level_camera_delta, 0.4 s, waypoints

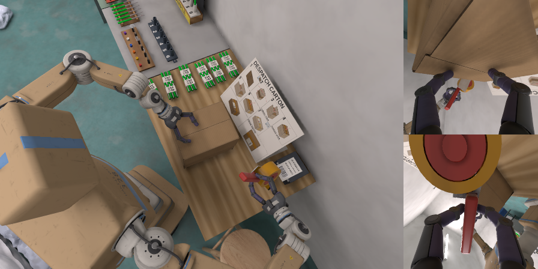R 248 899 154, -43 36 83, -56 61 -56, 15, tips 0 -16 145, 0 15 146. L -4 920 357, 66 70 -27, 37 0 93, 66, tips 0 41 146, 0 -41 146. Base. Camera 1133, 4 94 35, 100 -4 0

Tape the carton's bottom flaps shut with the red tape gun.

R514438550506509532485t500531482i500455468 L499508500500499500508t500503500i500495502 B500500500
